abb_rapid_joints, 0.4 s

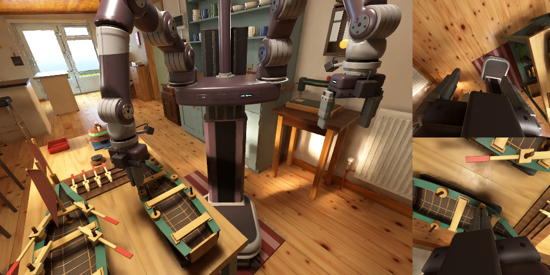R joints 15 53 1 107 0 19 0, 445 -291 159, 0 0 -100, -26 -97 0, 6. L joints 16 18 17 109 0 36 -16, 404 288 309, 0 0 -100, 0 -100 0, 94. Torso joints 820. Base. Camera 872 -42 519, -89 -7 -46, -4 100 -6
T_ROB_R: MoveAbsJ [14.9,53.4,1.2,106.7,-0.1,18.7,0.0], vmax, fine, tool0;
T_ROB_R: g_MoveTo 5.9;
T_ROB_L: MoveAbsJ [16.1,17.8,17.3,108.6,0.0,36.4,-16.2], vmax, fine, tool0;
T_ROB_L: g_MoveTo 94.0;
Set_torso [820.5];
Set_base [0.0,0.0,0.0];

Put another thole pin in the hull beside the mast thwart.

T_ROB_R: MoveAbsJ [15.0,54.2,1.6,106.3,-0.2,17.7,0.1], vmax, fine, tool0;
T_ROB_R: g_MoveTo 6.7;
